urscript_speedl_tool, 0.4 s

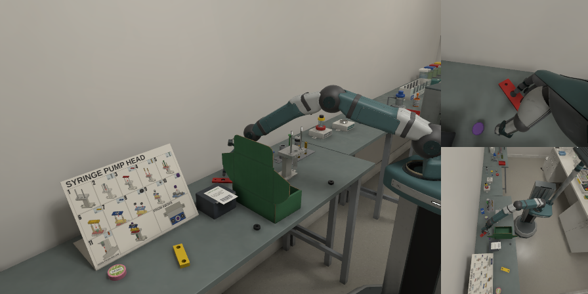R 0 714 1345, -29 88 -37, -34 26 90, 52, tips 15 1 125, 15 93 125, 6 44 74. Base. Camera 763, -2 39 92, 100 4 0

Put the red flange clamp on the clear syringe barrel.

speedl(in_tool([-0.004, 0.044, -0.045, -0.32, 0.29, -0.16]), a=5)
rq_move(152)
set_thumb([-0.002, 0.019, -0.021])
set_index([0.000, -0.024, -0.031])
set_middle([0.000, 0.000, 0.000])
set_base([0.000, 0.000, 0.000])
